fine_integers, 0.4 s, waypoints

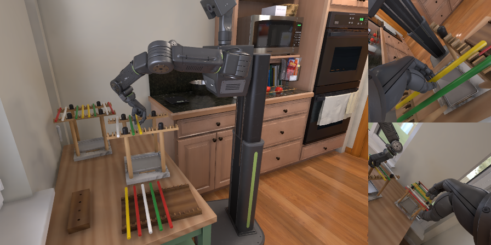R 392 -390 491, 34 19 -92, 81 44 39, 38, tips 12 13 105, 20 64 106, 5 65 106, -8 34 56, -18 33 50. L 496 37 264, 20 5 -98, 97 16 20, 7, tips 12 -30 105, 20 -49 106, 5 -50 105, -8 -35 47, -18 -35 43. Base. Camera 423 1023 614, -15 -93 -35, -99 17 -2
39178,-39040,49118,14793,24899,5032,3850,1208,1338,10467,2045,6435,10594,545,6461,10553,-803,3395,5564,-1762,3253,5021,49570,3726,26385,19473,22953,2494,702,1243,-2976,10471,2010,-4912,10558,548,-4964,10492,-834,-3522,4715,-1838,-3539,4279,0,0,0

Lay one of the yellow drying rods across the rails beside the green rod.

39202,-39041,49112,14790,24897,5021,3839,1219,1296,10469,2044,6392,10595,542,6467,10550,-804,3397,5574,-1742,3255,5026,49590,3748,27356,19404,23077,2375,1193,1251,-2656,10494,2044,-5198,10558,562,-5238,10504,-833,-3422,4715,-1809,-3543,4278,0,9,-2
